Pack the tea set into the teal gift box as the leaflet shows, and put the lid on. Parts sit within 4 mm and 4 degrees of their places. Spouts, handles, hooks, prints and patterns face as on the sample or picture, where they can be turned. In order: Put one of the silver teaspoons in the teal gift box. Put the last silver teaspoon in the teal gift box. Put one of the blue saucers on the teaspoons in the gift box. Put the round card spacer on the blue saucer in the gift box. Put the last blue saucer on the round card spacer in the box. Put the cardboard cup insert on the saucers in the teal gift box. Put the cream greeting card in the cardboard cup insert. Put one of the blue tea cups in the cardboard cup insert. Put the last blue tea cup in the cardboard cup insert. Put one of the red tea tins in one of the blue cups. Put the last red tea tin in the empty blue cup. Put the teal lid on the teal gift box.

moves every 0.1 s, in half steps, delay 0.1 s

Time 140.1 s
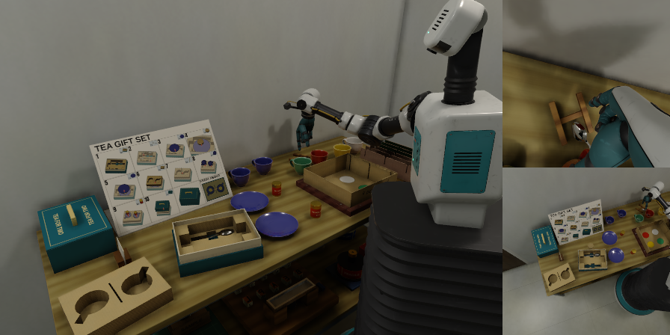C526 R549656617507586450480551584071t515488623i516606624m506544574r490540566l478539559e610620567

R503446497e492454493
R503452497e490454493
R503468497e488462490
hold
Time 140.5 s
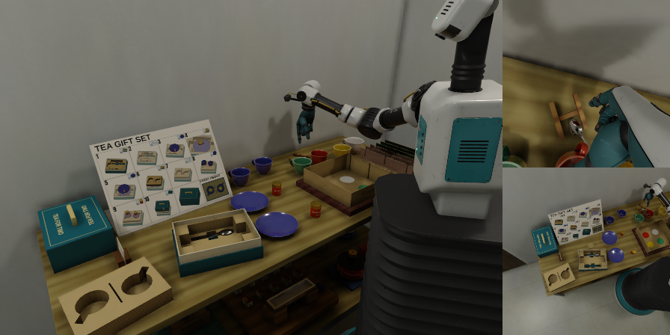C526 R549646618507586450480550584071t515488623i516606624m506544574r490540566l478539559e608611566

hold
hold
R501494498
hold
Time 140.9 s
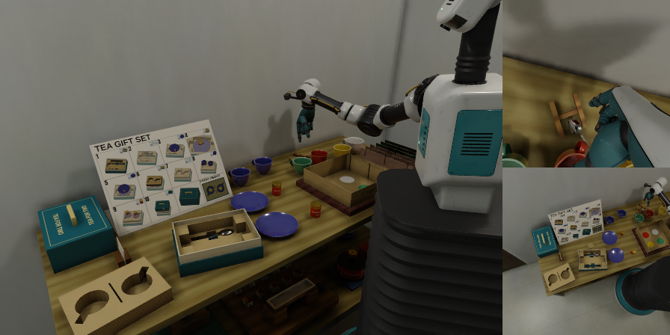C526 R549645617507586450480551584071t515488623i516606624m506544574r490540566l478539559e608609565

hold
R501498496504484499500t500509501i500496501
R499504496509468498500
R497506495509460498500i499495501
